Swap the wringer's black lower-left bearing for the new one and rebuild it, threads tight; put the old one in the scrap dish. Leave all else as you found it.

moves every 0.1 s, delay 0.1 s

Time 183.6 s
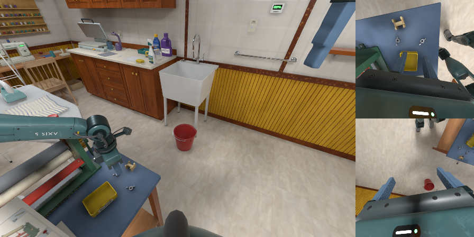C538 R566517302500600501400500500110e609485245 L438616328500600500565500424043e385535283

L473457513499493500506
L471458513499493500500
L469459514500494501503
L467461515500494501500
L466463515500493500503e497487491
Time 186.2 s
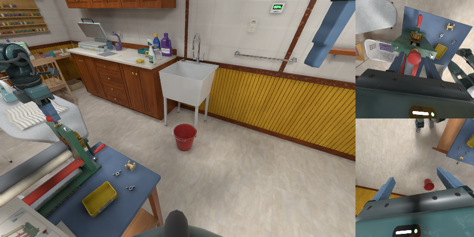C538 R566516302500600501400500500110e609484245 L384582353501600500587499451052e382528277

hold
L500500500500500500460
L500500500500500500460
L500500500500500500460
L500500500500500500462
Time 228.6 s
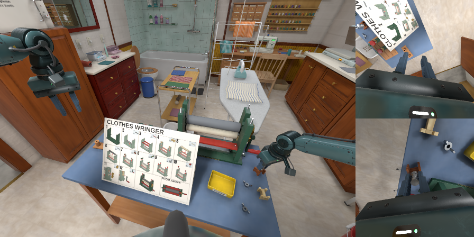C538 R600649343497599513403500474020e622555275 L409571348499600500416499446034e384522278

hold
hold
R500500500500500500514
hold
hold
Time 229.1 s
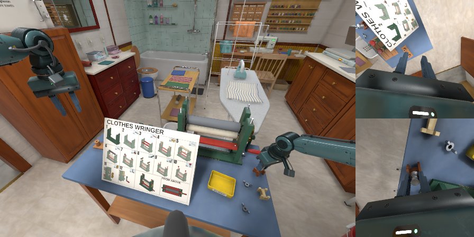C538 R600650343497599513403500474031e622555275 L409571348499600500416499446034e384522278

hold
R500498500
R500487500
R500475500500499500505
R499463501499495500500
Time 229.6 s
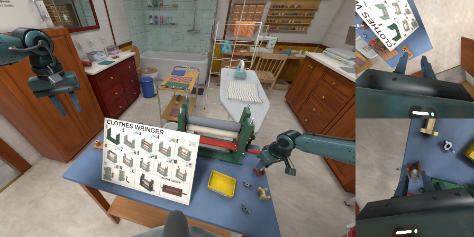C538 R600644343497599513404500474039e623553273 L409571348499600500416499446034e384522278

R498456501498490500507
R497452502498486500500
R495449503498484500506e503481498
R492448506498484499500
R489450508498484499507
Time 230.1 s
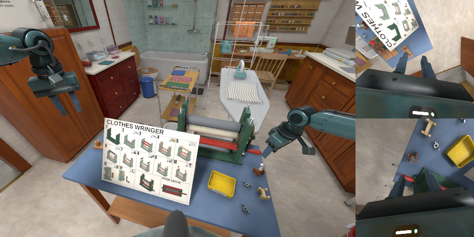C538 R598617345495599509413500450052e625544271 L409571348499600500416499446034e384522278

R485452511498484499500
R482453515498484499506
R476459520498484499500
R471465524498484499507e477485529
R466474528499484498500e470485534
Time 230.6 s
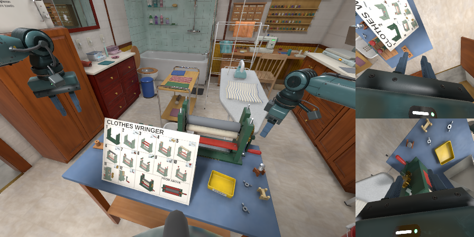C538 R584591355495600503435499424072e618536282 L409571348499600500416499446034e384522278

R462482531499484498500
R461493532499484498500
R460501533500484498500
R460508533500484499500
R462513531500484499500
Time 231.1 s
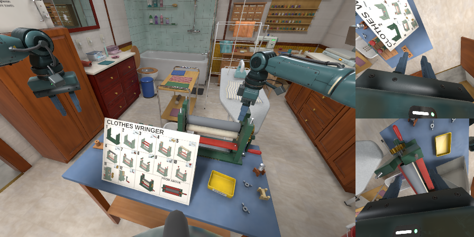C538 R564589371498600500459499409072e594535301 L409571348499600500416499446034e384522278

R469514526500487498500
R477513520500490498500
R488508511
R497503503
R501500500501500500500
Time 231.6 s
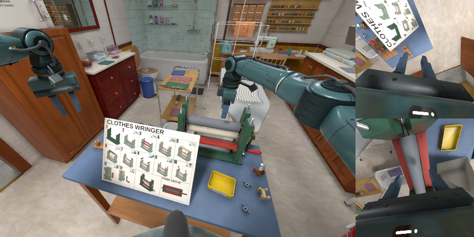C538 R553594380500600499474499403072e576539308 L409571348499600500416499446034e384522278

hold
hold
hold
R501511501
R501524501
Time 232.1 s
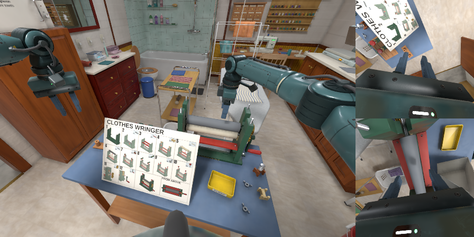C538 R554598380500600500474500403072e577540308 L409571348499600500416499446034e384522278

R500533500501500499500e499513500 Le500500500
R500537500e499514500
R500537499
R500535500500500500497
R500532500
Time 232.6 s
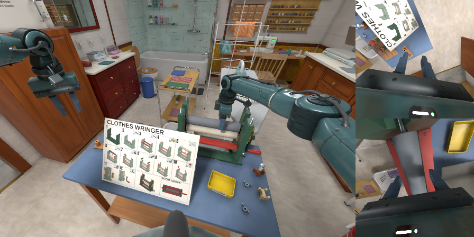C538 R554616380501600500474500403072e574549309 L409572348499600500416499446034e384522278

R500529500
R500523500500500499493
R500518500
R500510501501500500500
hold
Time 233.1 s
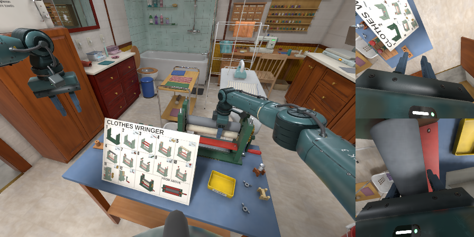C538 R554627380501600500474501403062e570556308 L409572348499600500416499446034e384522278

R500500500
R500500500500500500460
R500500500500500500460
R500500500500500500460
R500500499500500500460
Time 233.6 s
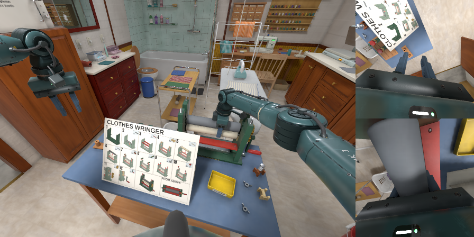C538 R554627380501600501474501403047e570556308 L409572348499600500416499446034e384522278

R500500499500500500490
R500500499499500500490
R500500499499500500490
hold
hold
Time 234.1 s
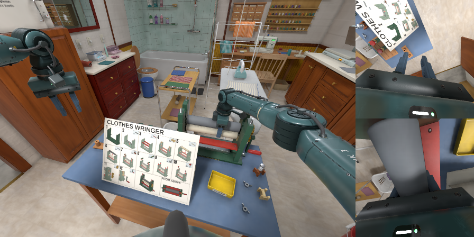C538 R554627380501600500474501403047e570556308 L409572348499600500416499446034e384522278

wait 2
R500494500
R500487500
R500480500
R500472501
R498464501
